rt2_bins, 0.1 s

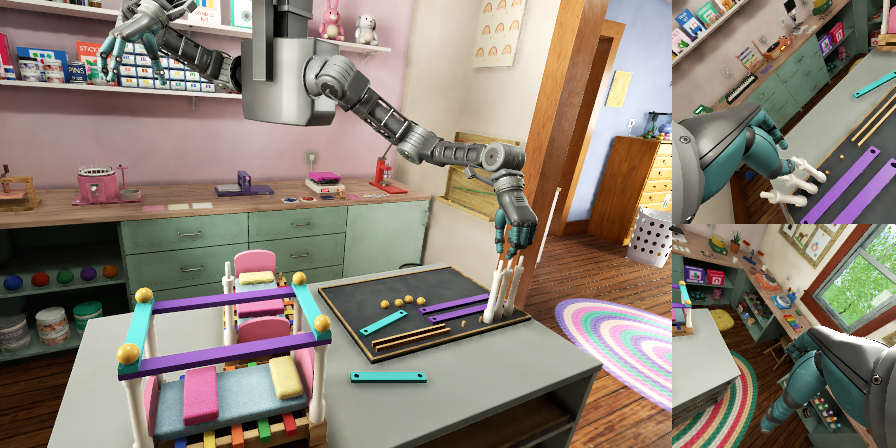R 544 49 517, 0 0 -100, 100 0 0, 96, tips 15 -12 123, 21 106 124, 4 106 125, -13 107 122. L 156 822 198, 0 -1 -100, -73 -69 0, 9, tips 15 -30 124, 15 -64 125, 7 -43 74, -10 -40 66. Base. Camera 1006 909 507, -79 -51 -34, -56 82 6

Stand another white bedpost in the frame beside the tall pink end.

0 128 128 128 128 128 128 0 128 128 128 128 128 128 128 128 128 128 128 128 128 128 124 128 128 128 230 128 128 128 128 128 128 128 128 128 128 128 128 128 128 128
